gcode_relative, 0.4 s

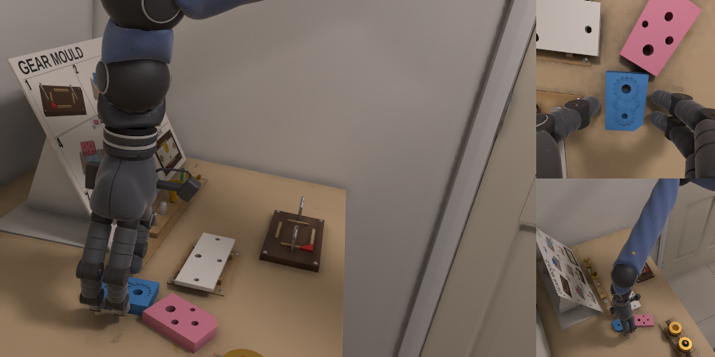R 838 -40 852, 0 0 -100, -45 89 0, 65, tips 0 -45 177, 15 43 178, -15 43 178. Base. Camera 438 355 1243, 44 -81 -38, -84 -52 16

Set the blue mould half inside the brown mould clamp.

G91 G1 X-0.4 Y-0.2 Z-5.3 A0.0 B0.0 C0.0 S65.9
